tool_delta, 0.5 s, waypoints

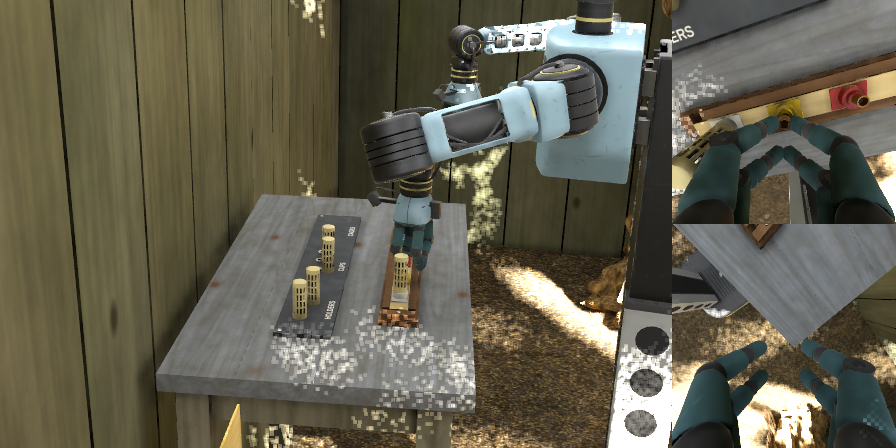R 291 556 2069, 0 100 0, -66 0 75, 34, tips 18 -25 131, 19 25 131, -19 25 131, -19 -26 131. L 150 669 1611, -1 100 -1, 38 1 92, 7, tips 19 12 130, 19 -12 131, -19 -6 130, -19 6 130. Base. Camera 734, 0 35 94, 100 -1 0

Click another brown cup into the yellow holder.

R500500500500500500501t500500500i500500500m500500500r500500500 L499501509500500500493t500496499i500507497m500506497r500493496 B500500500
